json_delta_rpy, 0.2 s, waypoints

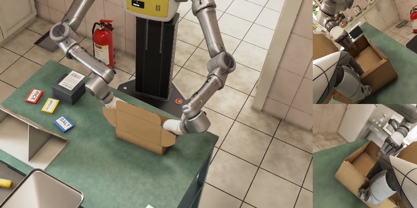R 647 58 864, 1 7 -100, 3 100 7, 0, tips 17 39 134, 18 60 134, 7 50 66, -11 46 60. L 681 283 865, 0 -9 -100, 16 98 -9, 0, tips 17 -38 134, 19 -60 133, 7 -49 64, -11 -45 63. Base. Camera 1778 466 2362, -64 -15 -75, -28 96 5

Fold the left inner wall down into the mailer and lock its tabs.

{"right": {"position": {"x": 1.9, "y": 0.6, "z": -2.0}, "rotation": {"roll": 0.0, "pitch": 0.5, "yaw": -0.8}, "grip": 0.01, "thumb": {"thumb_x": -0.9, "thumb_y": 11.4, "thumb_z": -3.4}, "index": {"index_x": 2.0, "index_y": -10.8, "index_z": -4.3}, "middle": {"middle_x": -0.1, "middle_y": -1.0, "middle_z": 1.3}, "ring": {"ring_x": 0.0, "ring_y": 0.0, "ring_z": 0.4}}, "left": {"position": {"x": 1.9, "y": 0.6, "z": -2.0}, "thumb": {"thumb_x": 2.8, "thumb_y": -29.5, "thumb_z": -12.8}, "index": {"index_x": 2.5, "index_y": 21.7, "index_z": -10.5}, "middle": {"middle_x": -0.1, "middle_y": 0.5, "middle_z": 5.4}, "ring": {"ring_x": 0.0, "ring_y": -1.7, "ring_z": -2.0}}, "base": {"forward": 0.2, "left": 0.0, "turn_left": 0.0}}
